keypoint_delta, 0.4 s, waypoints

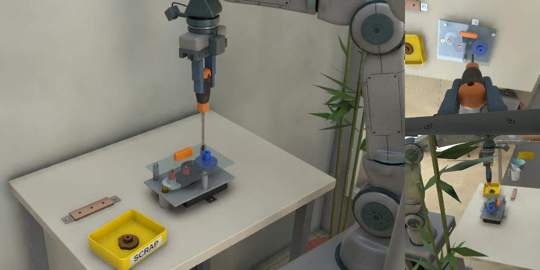R 16 480 1078, 5 100 -3, 58 0 81, 31. Camera 1617, 1 49 87, 100 -2 0

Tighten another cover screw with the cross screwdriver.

R498514470526499525480499480
